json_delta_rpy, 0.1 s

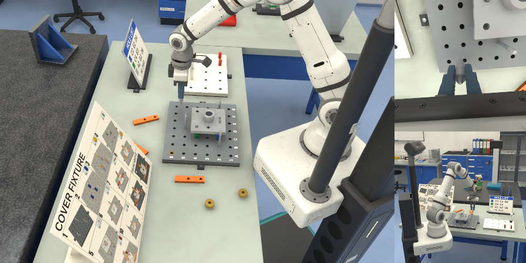R 468 328 963, 0 0 -100, -89 47 0, 15. Base. Camera -497 773 1816, 63 -34 -70, -44 -90 4

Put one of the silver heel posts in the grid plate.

{"arm": {"position": {"x": -17.6, "y": 13.7, "z": -6.2}, "grip": 0.07}}
